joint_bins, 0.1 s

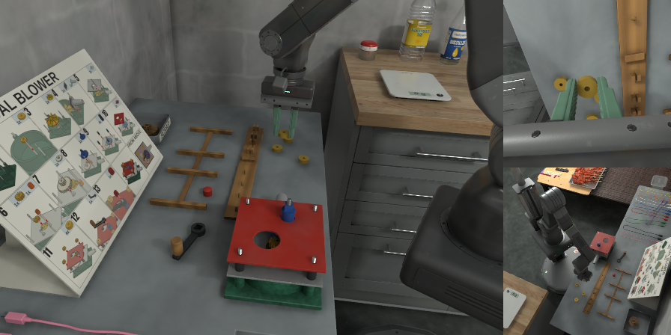R joints -5 37 96 0 47 -108, 511 -29 101, 0 0 -100, 93 38 0, 24. Torso joints 473. Base. Camera 145 662 514, 46 -70 -55, -82 -57 3

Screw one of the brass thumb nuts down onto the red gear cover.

121 119 132 128 133 123 1 128 128 128 128
